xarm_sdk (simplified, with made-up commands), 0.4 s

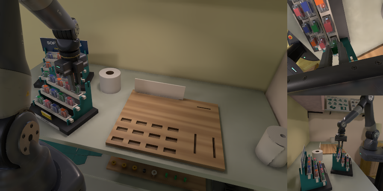R 402 177 889, 0 1 -100, 100 -3 0, 15. Base. Camera -40 -365 1320, 72 39 -58, 50 -86 5
arm.set_servo_cartesian([401.7, 176.7, 889.0, -180.0, -0.4, 88.3])
arm.set_gripper_position(120)
base.move(0.0, 0.0, 0.0)

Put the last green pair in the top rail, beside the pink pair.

arm.set_servo_cartesian([401.8, 177.2, 878.9, -180.0, -0.4, 88.3])
arm.set_gripper_position(105)
